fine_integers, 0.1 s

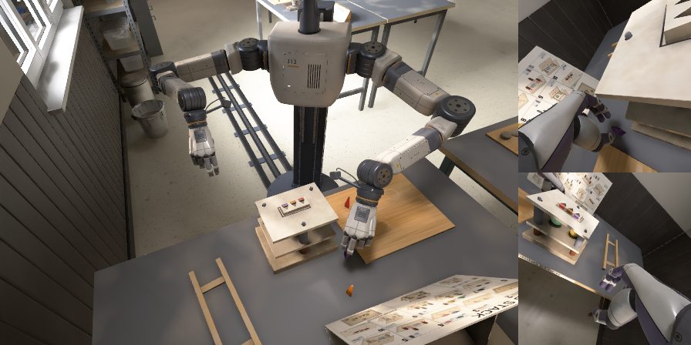R 539 -230 203, 0 0 -100, 88 48 0, 40, tips 15 19 124, 24 74 125, 6 74 125, -10 40 66, -21 39 59. L 652 230 81, 6 -1 -100, -98 16 -6, 24, tips 15 -27 125, 24 -66 125, 6 -66 125, -10 -40 66, -21 -39 59. Base. Camera 1163 163 878, -66 -25 -71, -27 96 -8
53941,-23012,20324,16052,27002,18,4029,1515,1914,12393,2383,7447,12521,617,7440,12507,-989,3982,6586,-2106,3937,5933,65155,23024,8112,-20039,23628,-753,2414,1497,-2712,12466,2363,-6621,12529,595,-6632,12484,-993,-4010,6578,-2116,-3932,5930,0,0,0

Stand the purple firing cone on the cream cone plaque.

53955,-23013,20310,16054,27002,17,4048,1513,1906,12394,2380,7452,12519,613,7479,12507,-995,3974,6574,-2130,3947,5873,65161,23032,7710,-20043,23624,-751,2367,1505,-2773,12388,2379,-6608,12491,592,-6642,12483,-995,-4014,6553,-2157,-3938,5848,2,-1,-1
